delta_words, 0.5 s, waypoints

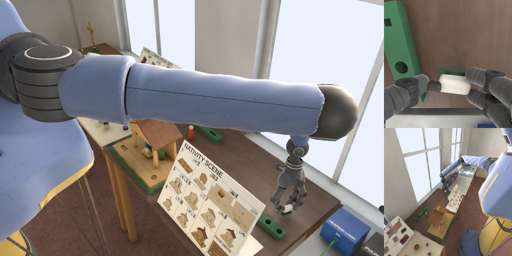R 359 982 804, -3 98 -19, 88 11 46, 46, tips 0 -35 176, 15 31 177, -15 36 178. Base. Camera 1048, 0 60 80, 100 1 0

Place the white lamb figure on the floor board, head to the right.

R left 63 up 100 away 56 ccw 9 close 15t500517495i500490498m500482496 B500500500
